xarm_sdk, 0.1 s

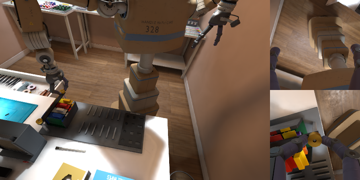R 89 -584 119, -1 0 -100, -67 74 1, 19, tips 0 -19 145, 0 17 146. L 281 144 438, 0 0 -100, 0 -100 0, 126, tips 0 75 146, 0 -74 147. Base. Camera 682 -431 689, -61 33 -72, 38 92 11
right.set_servo_cartesian([88.8, -583.7, 119.0, 179.6, -0.1, -137.9])
right.set_gripper_position(130)
right.move_thumb(0.0, -18.8, 145.5)
right.move_index(0.0, 17.1, 146.0)
left.set_servo_cartesian([281.4, 144.0, 438.0, -179.9, 0.1, 0.0])
left.set_gripper_position(850)
left.move_thumb(0.0, 74.6, 146.0)
left.move_index(0.0, -74.0, 146.6)
base.move(0.0, 0.0, 0.0)

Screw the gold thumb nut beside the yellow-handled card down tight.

right.set_servo_cartesian([87.7, -584.5, 119.4, 179.6, -0.2, -169.4])
right.set_gripper_position(32)
right.move_thumb(0.0, -3.3, 139.1)
right.move_index(0.0, -5.2, 136.3)
left.set_servo_cartesian([281.3, 143.9, 438.0, -179.8, 0.1, 0.0])
base.move(0.1, 0.0, 0.0)
